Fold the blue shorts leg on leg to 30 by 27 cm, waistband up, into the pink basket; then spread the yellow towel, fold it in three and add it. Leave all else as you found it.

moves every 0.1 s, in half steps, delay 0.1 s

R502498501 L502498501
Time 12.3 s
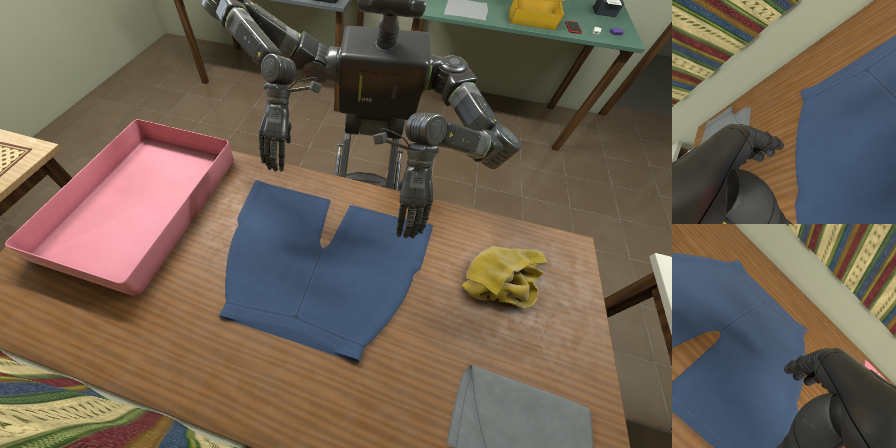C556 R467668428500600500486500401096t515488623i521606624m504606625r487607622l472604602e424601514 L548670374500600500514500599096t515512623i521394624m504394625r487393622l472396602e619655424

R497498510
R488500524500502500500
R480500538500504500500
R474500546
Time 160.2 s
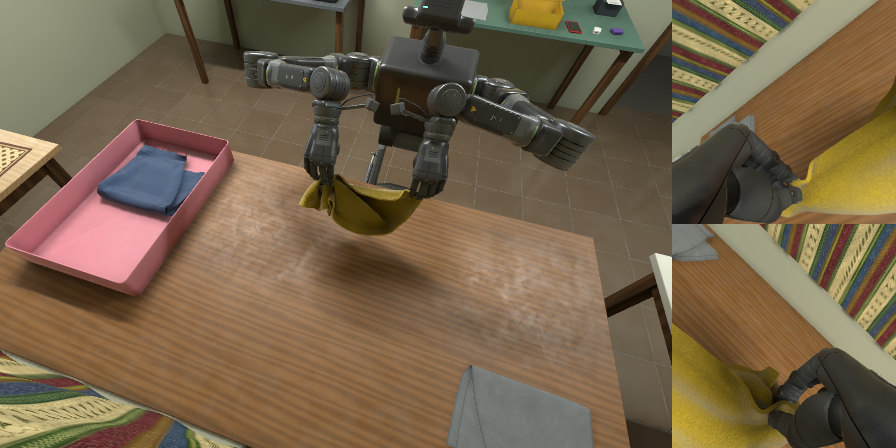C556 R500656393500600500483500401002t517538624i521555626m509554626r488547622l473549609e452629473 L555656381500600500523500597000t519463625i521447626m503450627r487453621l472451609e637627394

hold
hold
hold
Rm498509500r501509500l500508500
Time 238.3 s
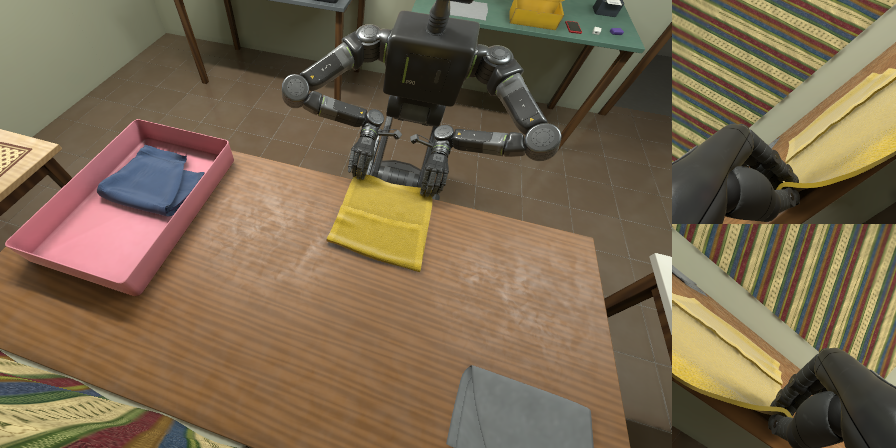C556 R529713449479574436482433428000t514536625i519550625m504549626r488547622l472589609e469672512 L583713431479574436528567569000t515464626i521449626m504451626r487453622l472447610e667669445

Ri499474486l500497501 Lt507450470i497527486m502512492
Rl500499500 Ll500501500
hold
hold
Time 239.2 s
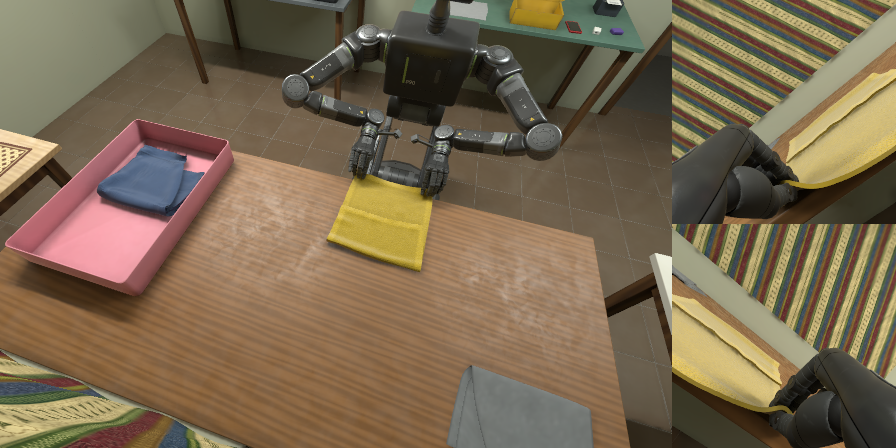C556 R530713450479574437481433428000t515538624i521549625m505549626r488546622l472585610e470672511 L583713431479574436528567569000t514458625i522449626m502451625r487453622l472451609e668668445

R507492511500502500500 L506492499500502500500
R507492508500504500500e509500489 L507492501
R507492508e509498489 L506492502500504500500
R505492507 L504492501
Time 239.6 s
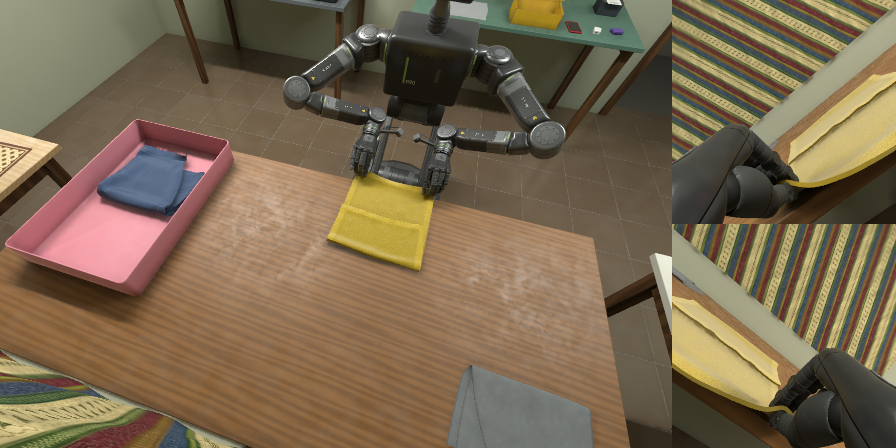C556 R531712451478574437480433428000t515538624i521549625m505549626r488546622l472585610e471672510 L584712430478574437529567568000t514458625i522449626m502451625r487453622l472451609e670667446

R505494507500502500500 L503494500
L503496500
hold
hold
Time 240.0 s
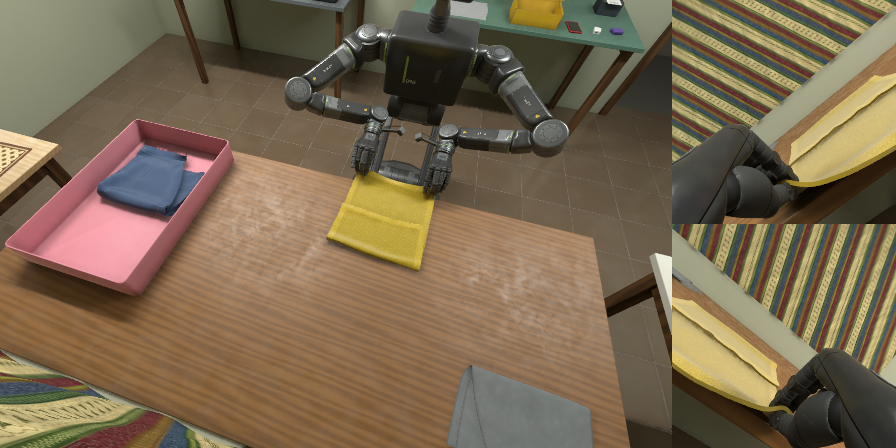C556 R532711452477575437479433428000t515538624i521549625m505549626r488546622l472585610e472673509 L585711430477574437530567568000t514458625i522449626m502451625r487453622l472451609e672666446

hold
hold
R497490495506500499500 L497490495505500497500
R494480488512500497500 L496480486512500494500
R491470480519500492500 L492468478521500493500e509454495
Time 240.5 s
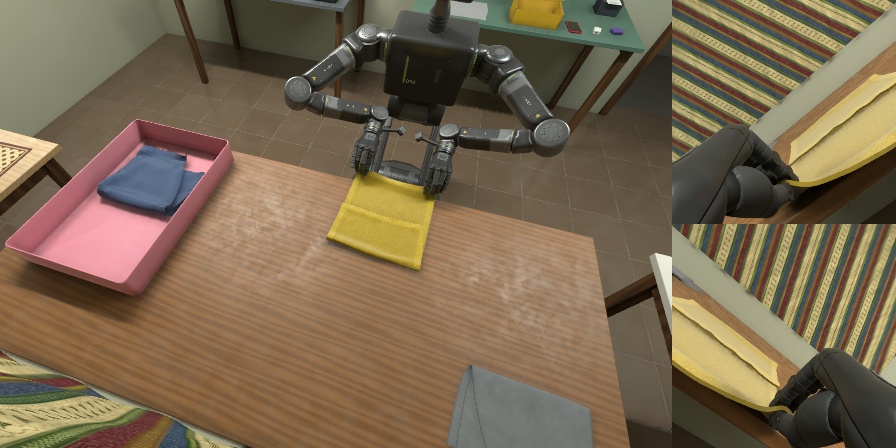C556 R531710451478577440479436426000t515538624i521549625m505549626r488546622l472585610e471671509 L584710429478577440531564570000t514458625i522449626m502451625r487453622l472451609e672664446

R492466475523500490500 L492466475523500493500e509446495
R488462470526500490500 L490462471526500490500e508442496
R486460466527500491500 L489460468529500490500e507440498
R485458465530502491500 L488458464532500489500
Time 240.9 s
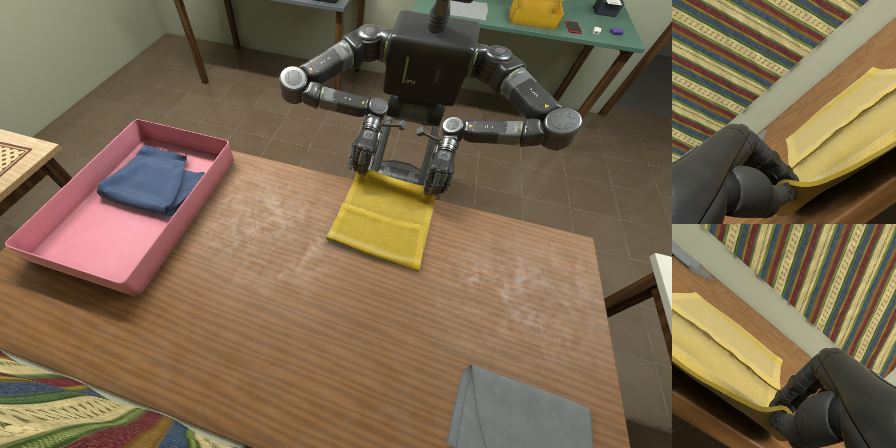C556 R530704446482586452476449418000t515539624i521549625m505549626r488546622l472585610e469664510 L583704424483586452534551579000t514458625i522448626m502451625r487453622l473451609e673656445

R486458463532502489500 L486458463532502489500t507455472
R486458463531502487500 L486458463530502488500
R486460463530502485500e500454497 L486460463530502488500
R486466466527502488500e503458493 L486464466527502488500
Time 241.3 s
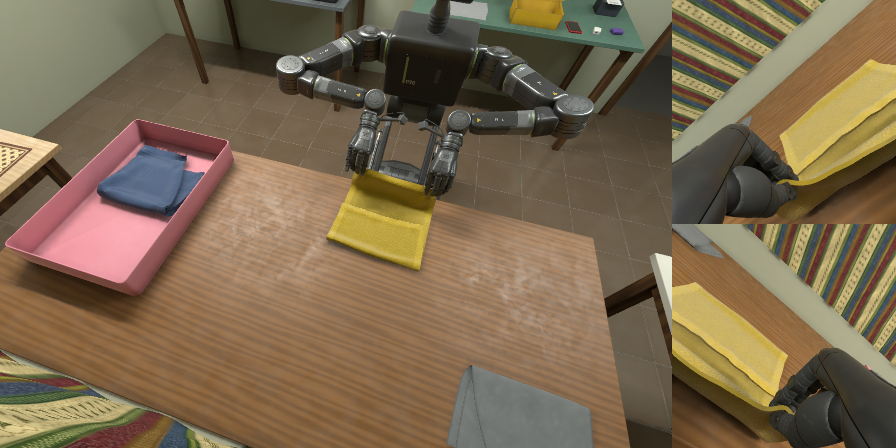C556 R527696438489596474471472409000t516539624i522550625m505549626r488546622l472585610e468653509 L580696417490596473539529588000t514457625i522448626m502451625r487453622l473451609e673643445

R488468467526500490500 L487466469526500490500
R488474473522500492500 L490474474523500490500
R490476477516500493500 L491478480518500494500
R494484488509502495500 L494484488511502496500
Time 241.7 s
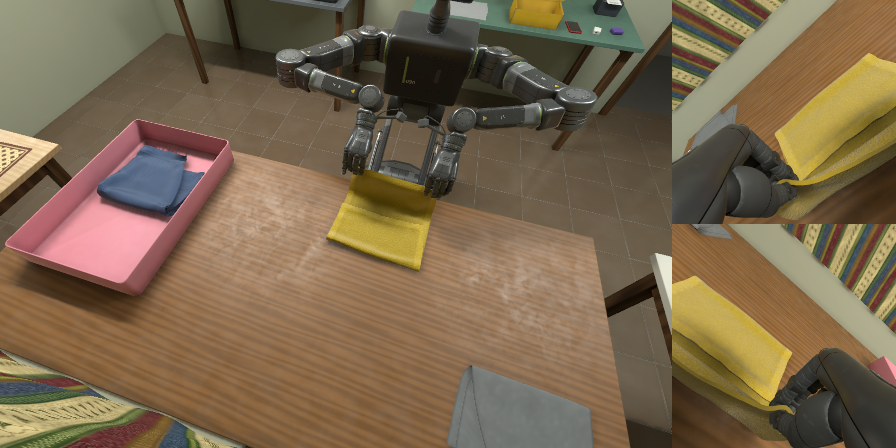C556 R525691433495599488470487406000t516539624i522550625m505549626r488546622l472585610e469647507 L578691412495599489540512591000t514457625i522448626m502451625r487453622l473451609e670637444

L500492497504500498500
hold
hold
hold
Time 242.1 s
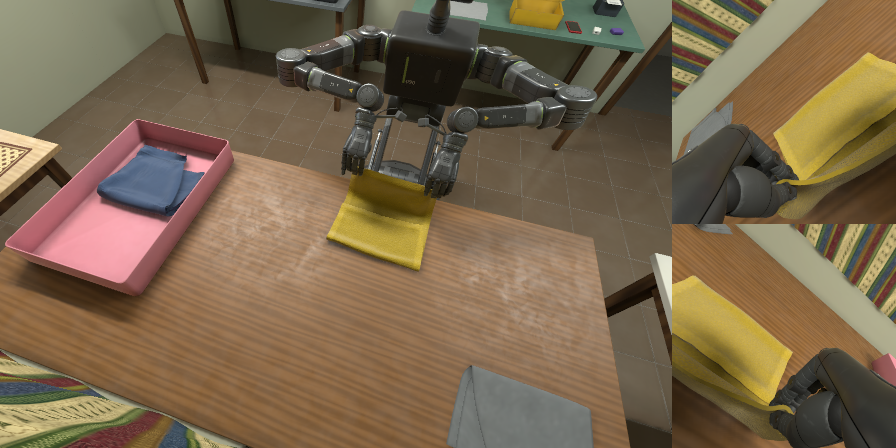C556 R524690432496599490469489406000t516539624i522550626m505549626r488546622l472585610e469647507 L578690411496599490540510591000t514457625i522448626m502451625r487453622l473451609e669637444

hold
B506500500
B518499500
B532498499
B544497499
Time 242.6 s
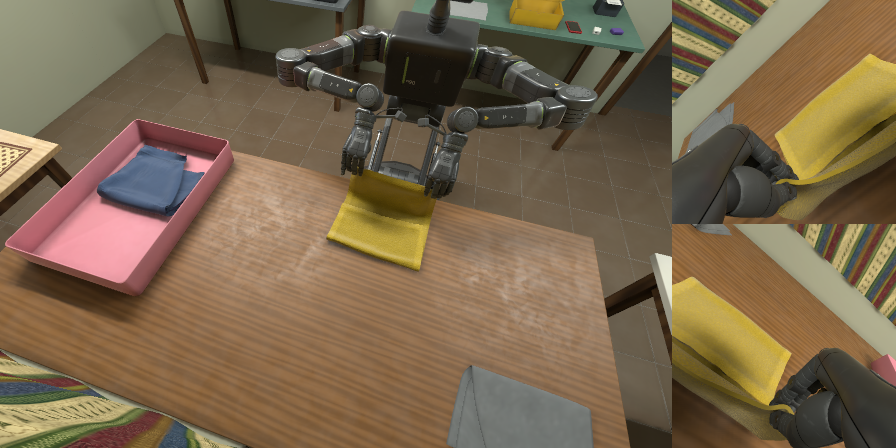C556 R523690429496599489469489406000t516539624i522550626m505549626r488546622l472585610e467647501 L577690408496599490540511591000t514457625i522448626m502451625r487453622l473451609e667637438

B549497499
B548497500
L500496503 B540498500
B528498500
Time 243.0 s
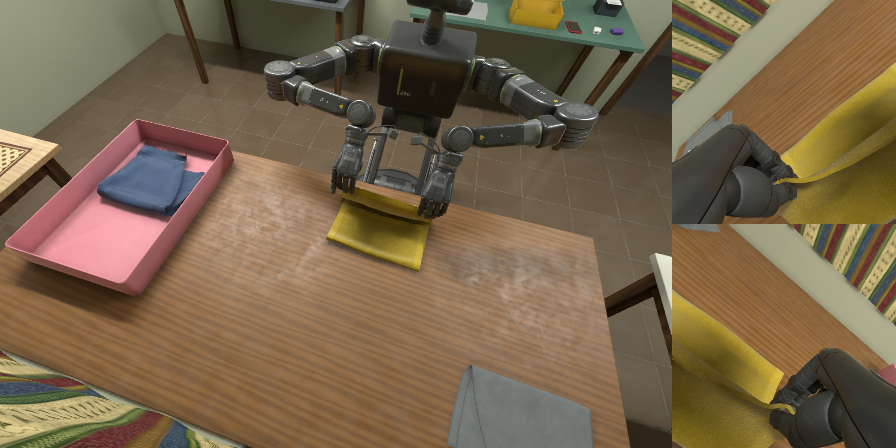C556 R515691408497599490469490406000t516539624i522550626m505549626r488546622l472586610e459647483 L568691387496600491541510591000t514457625i522448626m502451625r487453622l473451609e659637419

B513499499
hold
hold
hold
